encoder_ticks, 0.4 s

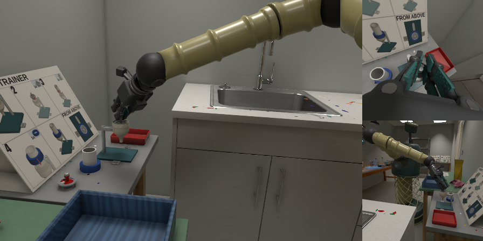R joints 123 52 44 107 -131 -48 -95, 885 -358 157, 74 -12 -66, -16 -99 0, 11. Torso joints 580. Camera 215 171 404, 59 -74 -31, -77 -63 4
3446,2639,2547,3270,562,1504,973,11,580

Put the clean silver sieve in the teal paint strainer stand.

3445,2639,2547,3270,557,1504,976,51,580
